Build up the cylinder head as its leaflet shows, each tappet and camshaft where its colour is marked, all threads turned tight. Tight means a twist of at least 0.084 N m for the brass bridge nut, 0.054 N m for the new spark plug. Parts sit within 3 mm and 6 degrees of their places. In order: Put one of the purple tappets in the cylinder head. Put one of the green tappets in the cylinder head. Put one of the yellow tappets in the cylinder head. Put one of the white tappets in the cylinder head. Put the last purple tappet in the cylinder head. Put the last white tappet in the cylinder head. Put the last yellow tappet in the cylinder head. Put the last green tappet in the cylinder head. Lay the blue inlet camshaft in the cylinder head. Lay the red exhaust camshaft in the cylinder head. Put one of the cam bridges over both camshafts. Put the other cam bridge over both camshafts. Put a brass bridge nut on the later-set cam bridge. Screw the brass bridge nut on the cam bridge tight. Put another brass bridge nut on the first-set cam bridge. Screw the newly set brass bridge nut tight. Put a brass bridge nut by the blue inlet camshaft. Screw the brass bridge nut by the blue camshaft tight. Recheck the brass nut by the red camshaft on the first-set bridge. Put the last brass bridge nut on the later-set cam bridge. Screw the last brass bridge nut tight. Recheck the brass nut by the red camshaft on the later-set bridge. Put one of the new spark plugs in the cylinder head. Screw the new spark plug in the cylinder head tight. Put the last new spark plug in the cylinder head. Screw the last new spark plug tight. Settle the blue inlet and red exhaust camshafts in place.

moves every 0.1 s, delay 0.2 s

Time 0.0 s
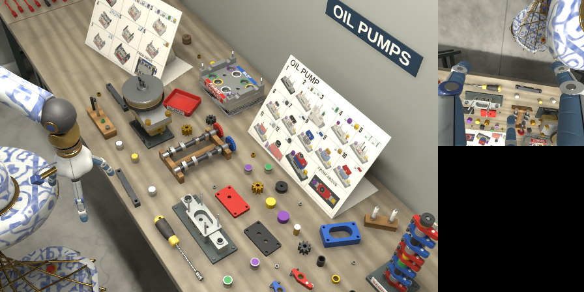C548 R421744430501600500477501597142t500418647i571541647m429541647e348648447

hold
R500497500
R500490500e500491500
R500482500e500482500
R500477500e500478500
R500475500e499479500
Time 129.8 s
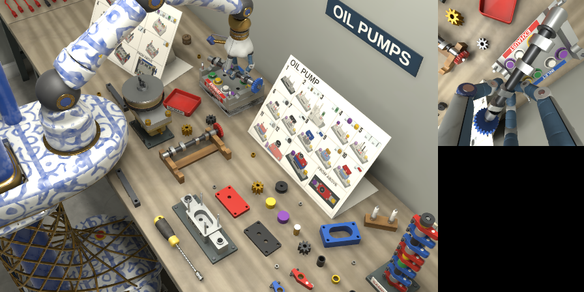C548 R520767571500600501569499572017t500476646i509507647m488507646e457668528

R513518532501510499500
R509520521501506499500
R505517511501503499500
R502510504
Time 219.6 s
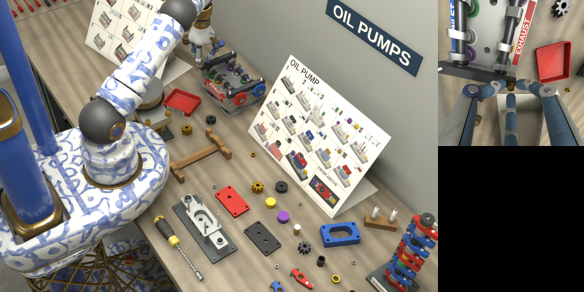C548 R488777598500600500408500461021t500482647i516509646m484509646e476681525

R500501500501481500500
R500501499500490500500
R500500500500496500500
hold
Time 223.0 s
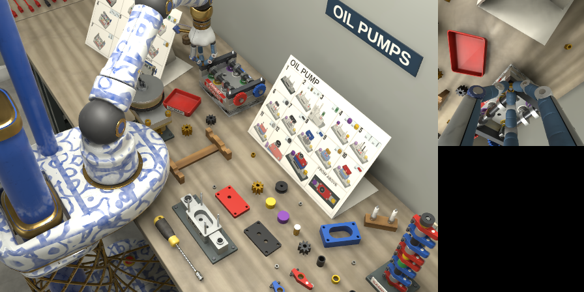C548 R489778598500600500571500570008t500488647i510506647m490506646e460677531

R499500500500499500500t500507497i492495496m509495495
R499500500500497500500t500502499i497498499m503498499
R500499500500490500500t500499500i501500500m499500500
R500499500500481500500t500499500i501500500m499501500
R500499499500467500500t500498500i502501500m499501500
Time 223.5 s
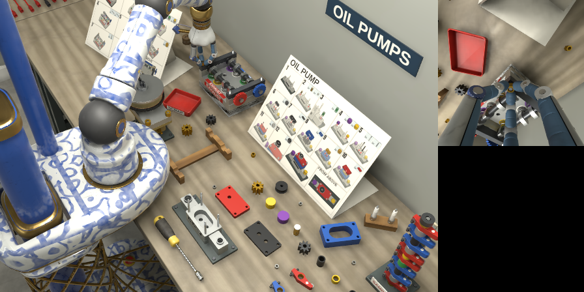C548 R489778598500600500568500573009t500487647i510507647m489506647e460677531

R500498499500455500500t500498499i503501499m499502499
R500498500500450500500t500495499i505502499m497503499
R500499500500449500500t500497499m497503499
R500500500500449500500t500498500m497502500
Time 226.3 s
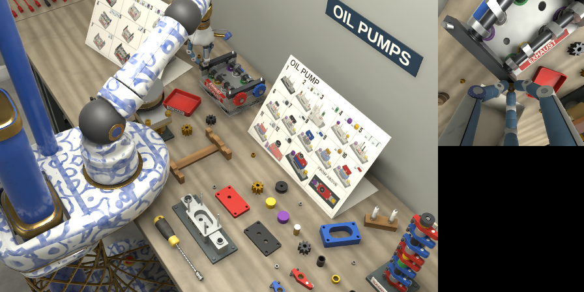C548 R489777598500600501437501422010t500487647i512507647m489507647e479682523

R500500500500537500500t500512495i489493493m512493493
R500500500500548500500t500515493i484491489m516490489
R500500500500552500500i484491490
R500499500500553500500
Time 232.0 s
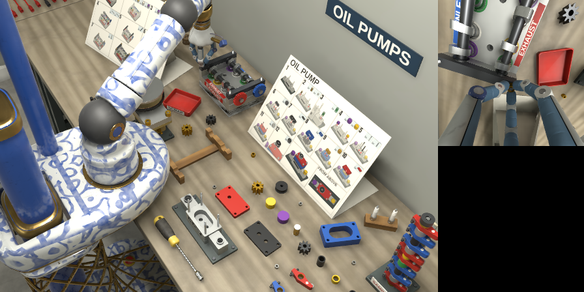C548 R489778598500600500405500469008t500488647i511506647m490506647e476681525

R499499500500553500500
R500500500500553499500t500515492
R500499500500552499500
R500499500500552500500
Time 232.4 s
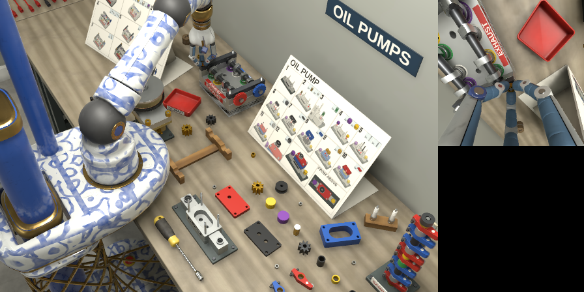C548 R489778598500600500412500548007t500488647i510506647m490506646e471679527

R500499500500553500500
R499499500500553500500
R499500500500553500500
R500500500500553500500
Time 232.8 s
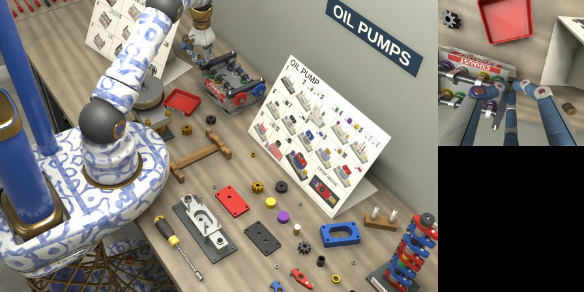C548 R489778598500600500474500597007t500488647i510506647m490506646e466678529

R500499500500550500500
R500499500500539499500
R500499500500527499500
R500499500500514500500
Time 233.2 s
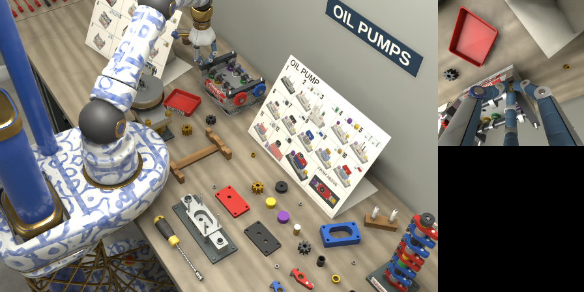C548 R489778598500600500551500586007t500488647i510506647m490506646e462677531

Rt500513493i485491491m513491491
Rt500511495i488493493m511492493
hold
Rt500508496i491494495m508494495
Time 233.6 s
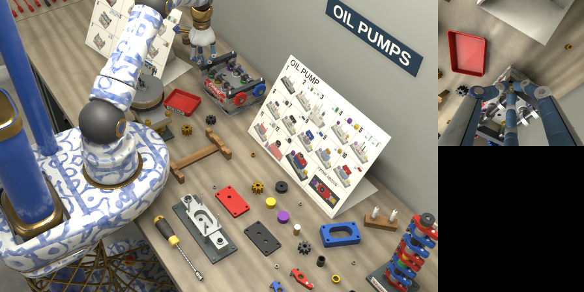C548 R489778598500600500571500570007t500488647i510506647m490506647e460677531

Rt500503499i497498499m503498499
R499500500500497500500t500500499i501500500m500501500
R500500500500490500500t500499500i501501500m499501500
R500500500500481500500t500498499i502501499m499501499
R500499500500467500500t500498499i502501499m498501499
R500498499500455500500t500495499i505502499m496503499
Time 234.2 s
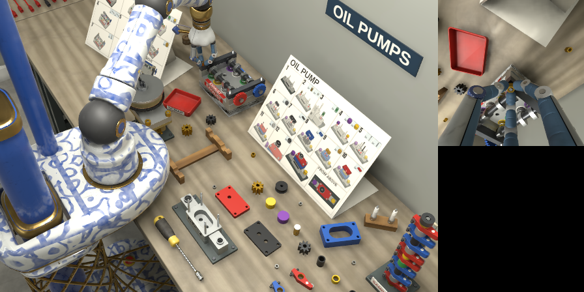C548 R489778598500600500566500575011t500486647i511507647m488507647e460677531

R500498499500449500500t500495500i504502500m496503500
R500499500500449500500t500497500m497502500
R500500500500449501500m499500500
R500500500500449501500t500501500
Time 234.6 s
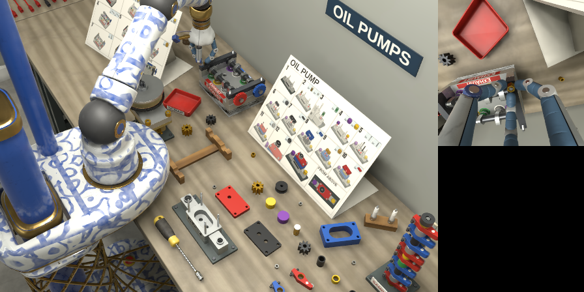C548 R489777598501600500509500600019t500482647i515508646m485509646e464677529

R500499500500449500500
R500499500500449500500
R500500499500449500500
R500500499500449500500
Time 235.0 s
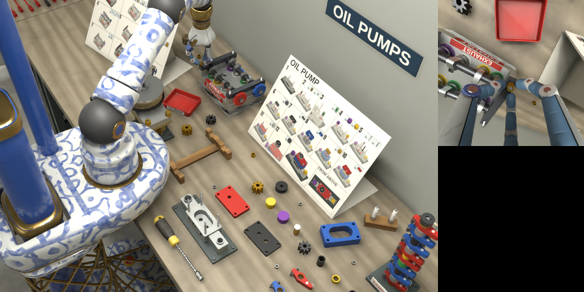C548 R489777598500600500435500576021t500482647i516509647m483509646e469678527

R500500500500450500500
R500500500500449500500
R500500500500449500500
R500500500500451500500
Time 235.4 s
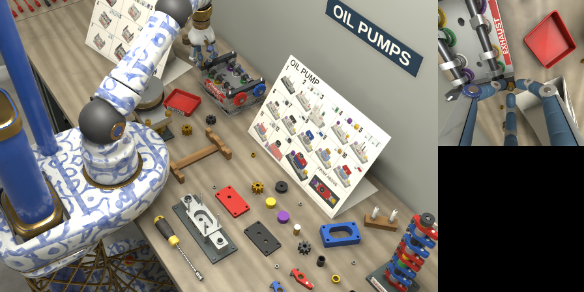C548 R489777598500600501400500509021t500482647i516509647m484509646e474680525

R500501500500459500500
R500501500500469500500
R500501500500481500500
R500500500500490500500
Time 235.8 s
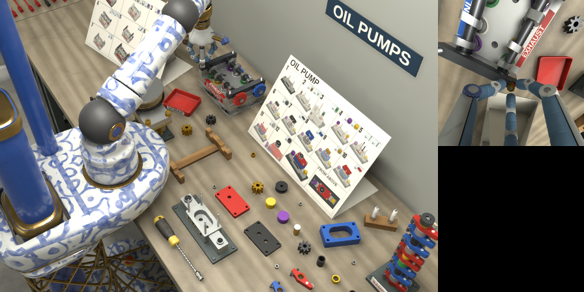C548 R489778598500600501419501441021t500482647i516509647m484509646e478682524

hold
hold
R500500499500498500500t500503500i498499500m502499500
R500500499500497500500t500505500i496498500m504498500
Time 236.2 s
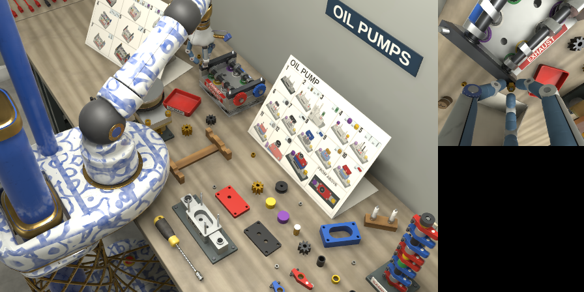C548 R488778598500600501433501426021t500482647i516509647m484509646e479683524

R500500500500497500500t500505500
R500500500500497500500t500505500i495498500m504498500
Rt500501500i495498500m504498500
R499500500500503500500i495497500m504498500
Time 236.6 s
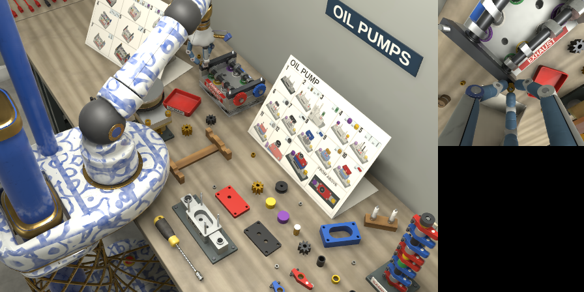C548 R489778598501600501435501424014t500486647i513507647m486508646e479683524

R499500500500513500500t500502499i499499499m501500500
R500500500500524500500t500507497i493496496m505497497
R500500500500535500500t500512494i487493491m511493493
R500500500500543500500t500515493i482491489m515490490
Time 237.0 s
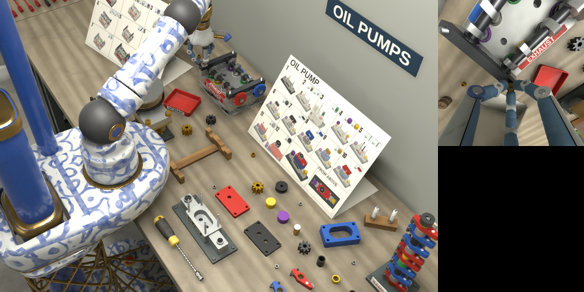C548 R488778598501600501430501429010t500486647i511506648m489507647e479682524

R500499500500546500500t500514493e495497502
R500499500500547500500m513491491
R499499500500547500500
R499499500500547500500
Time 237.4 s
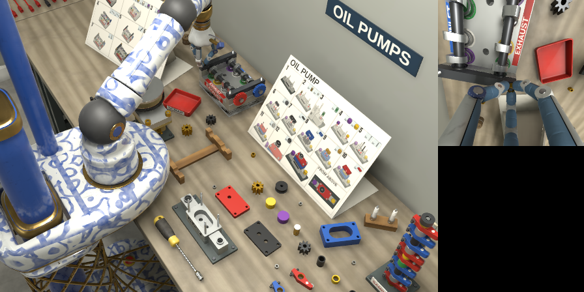C548 R489778598500600500402500482007t500488647i510506646m490506646e476681525

R499499500500547500500
R499499500500548500500
R500499500500548500500
R500499500500547500500
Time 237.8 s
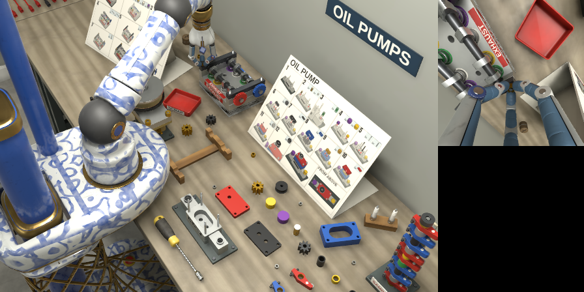C548 R489778598500600500415500552007t500488647i510506646m490506646e472679526

R500499500500547499500
R500499500500545499500
R500499500500537500500
R500499500500526500500
